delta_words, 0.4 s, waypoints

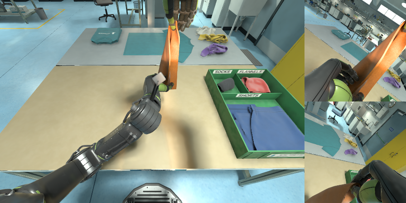R 69 158 441, 10 99 14, 53 -17 83, 0, tips 16 48 121, 20 58 126, 4 55 125, -13 50 122, -27 53 109. L 58 334 379, 71 35 61, 65 0 -76, 27, tips 15 -27 124, 21 -68 125, 4 -69 125, -13 -69 121, -28 -71 109. Base. Head 0 50. Camera 1439, 0 77 64, 100 0 0

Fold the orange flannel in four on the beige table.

R right 0 tipaway 0t504526485i500477490m501491495l500500500 L close 14t500492499i500504499m500503500r500505500l500505500 B500500500
